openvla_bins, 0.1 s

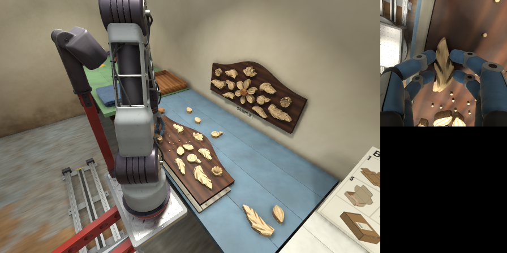R -187 43 966, -1 80 60, 58 -48 66, 19, tips 19 -18 145, 18 17 145, -18 22 146, -18 -24 146. Base. Camera 669, 1 -80 -60

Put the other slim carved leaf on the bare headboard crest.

128 129 129 128 128 128 9 128 128 128 128 128 128 128 128 128 128 128 128 128 128 128
